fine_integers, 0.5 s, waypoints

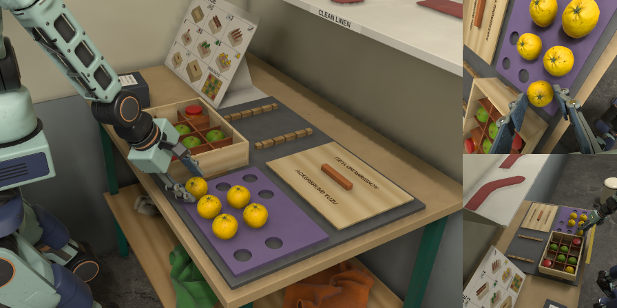R 362 -209 63, 53 11 -84, -62 -63 -47, 53. Base. Camera 27 -1028 700, 40 74 -54, 88 -47 0
36231,-20856,6330,-24873,11331,-6449,5313,0,0,0

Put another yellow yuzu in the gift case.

36227,-20858,6323,-24883,11291,-6463,4385,-1,14,0
